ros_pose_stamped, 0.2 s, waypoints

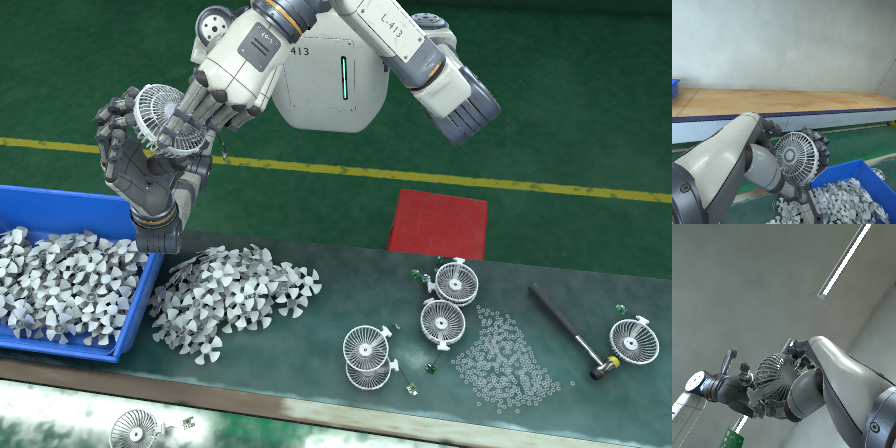R 433 -111 574, -14 74 65, 0 -66 75, 78, tips 14 4 125, 22 98 125, 3 97 125, -14 90 122, -28 91 108. L 428 -86 600, 13 -73 -67, -99 -2 -17, 67, tips 16 9 124, 15 -102 125, 6 -44 75, -10 -40 66, -22 -39 60. Camera 797 164 1006, -50 -12 -86, -14 99 -5
right_pose: {position: {x: 0.4327, y: -0.1114, z: 0.5736}, orientation: {x: 0.065, y: -0.411, z: -0.909, w: 0.027}}
right_gripper: {position: 0.0780}
right_thumb: {thumb_x: 0.0137, thumb_y: 0.0043, thumb_z: 0.1247}
right_index: {index_x: 0.0218, index_y: 0.0975, index_z: 0.1251}
right_middle: {middle_x: 0.0035, middle_y: 0.0971, middle_z: 0.1254}
right_ring: {ring_x: -0.0137, ring_y: 0.0895, ring_z: 0.1215}
right_little: {little_x: -0.0280, little_y: 0.0914, little_z: 0.1085}
left_pose: {position: {x: 0.4276, y: -0.0862, z: 0.6003}, orientation: {x: 0.629, y: -0.662, z: 0.340, w: 0.224}}
left_gripper: {position: 0.0670}
left_thumb: {thumb_x: 0.0160, thumb_y: 0.0092, thumb_z: 0.1239}
left_index: {index_x: 0.0153, index_y: -0.1019, index_z: 0.1250}
left_middle: {middle_x: 0.0062, middle_y: -0.0437, middle_z: 0.0746}
left_ring: {ring_x: -0.0099, ring_y: -0.0399, ring_z: 0.0662}
left_little: {little_x: -0.0215, little_y: -0.0394, little_z: 0.0600}

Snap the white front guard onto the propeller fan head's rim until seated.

right_pose: {position: {x: 0.4326, y: -0.1112, z: 0.5738}, orientation: {x: 0.065, y: -0.411, z: -0.909, w: 0.027}}
right_gripper: {position: 0.0632}
right_thumb: {thumb_x: 0.0182, thumb_y: 0.0590, thumb_z: 0.1098}
right_index: {index_x: 0.0202, index_y: 0.0637, index_z: 0.1240}
right_middle: {middle_x: 0.0041, middle_y: 0.0787, middle_z: 0.1244}
right_ring: {ring_x: -0.0124, ring_y: 0.0860, ring_z: 0.1217}
right_little: {little_x: -0.0280, little_y: 0.0914, little_z: 0.1087}
left_pose: {position: {x: 0.4275, y: -0.0863, z: 0.6003}, orientation: {x: 0.629, y: -0.662, z: 0.340, w: 0.224}}
left_gripper: {position: 0.0691}
left_thumb: {thumb_x: 0.0155, thumb_y: 0.0101, thumb_z: 0.1240}
left_index: {index_x: 0.0154, index_y: -0.1042, index_z: 0.1245}
left_middle: {middle_x: 0.0062, middle_y: -0.0437, middle_z: 0.0748}
left_ring: {ring_x: -0.0099, ring_y: -0.0403, ring_z: 0.0667}
left_little: {little_x: -0.0213, little_y: -0.0393, little_z: 0.0603}
